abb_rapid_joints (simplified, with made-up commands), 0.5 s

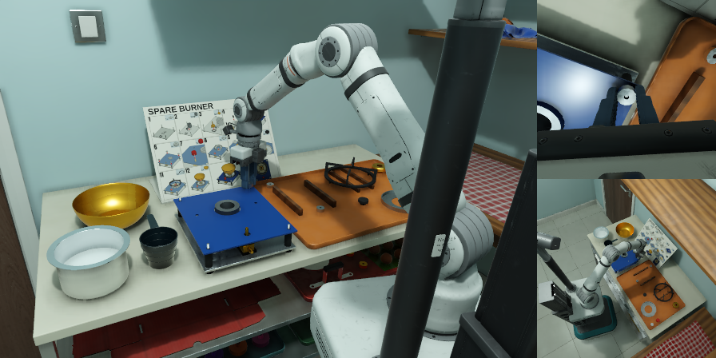R joints -28 39 87 0 54 166, 590 279 81, -1 0 -100, 67 -75 -1, 23. Torso joints 435. Base. Camera -451 436 585, 89 -18 -42, -19 -98 3
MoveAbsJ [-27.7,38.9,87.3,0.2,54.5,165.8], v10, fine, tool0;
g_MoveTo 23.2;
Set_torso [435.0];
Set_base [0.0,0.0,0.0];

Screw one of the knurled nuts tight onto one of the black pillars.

MoveAbsJ [-27.7,39.0,87.3,0.1,54.5,163.9], v10, fine, tool0;
g_MoveTo 38.2;
